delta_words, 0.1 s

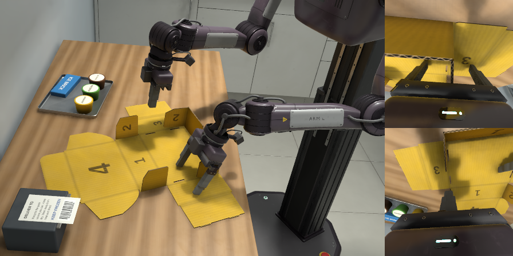R -53 674 1047, -11 99 -5, 41 0 -91, 0. L 66 766 843, -40 90 -18, 41 0 -91, 104. Base. Camera 784, 6 58 81, 100 -10 0

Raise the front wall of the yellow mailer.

R left 41 up 1 near 19 tipnear 1 tipleft 2 L right 6 down 17 away 3 tipaway 0 open 1 B500500500
